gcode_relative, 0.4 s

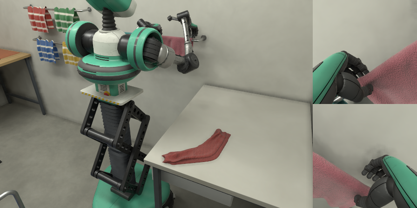R 634 -130 554, 21 1 -98, 98 7 21, 48, tips 15 15 124, 21 78 126, 4 78 125, -13 79 122, -28 81 109. L 606 91 549, 50 5 -87, -87 -6 -50, 20, tips 15 -30 124, 21 -65 126, 4 -65 125, -13 -65 123, -28 -61 109. Base. Camera -841 -812 976, 72 48 -50, 53 -85 -4

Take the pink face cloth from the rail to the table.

T1 G91 G1 X2.8 Y-0.2 Z0.0 A0.0 B0.0 C0.0 S47.9
T2 G91 G1 X0.0 Y0.0 Z0.0 A0.0 B0.0 C0.0 S5.7
